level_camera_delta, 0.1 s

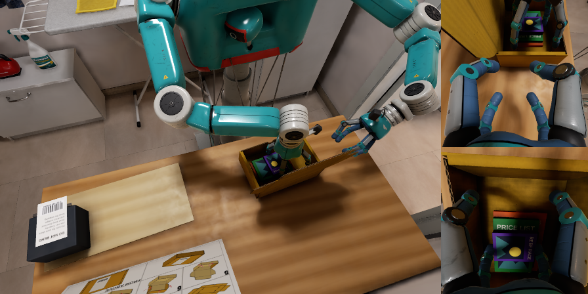R 206 664 333, 17 98 7, -36 12 -92, 108, tips 0 -67 123, 66 0 124, 0 55 127, -55 0 127. L 364 607 346, -71 65 -28, -68 -53 50, 59, tips 0 36 123, 36 0 123, 0 -36 123, -36 0 123. Base. Camera 708, -1 87 49, 100 1 0

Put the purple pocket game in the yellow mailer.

R499497500500500500485t500500500i500500500m500493501r508500501 L500500500t500501500i500500500m500500500r500500500 B500500500
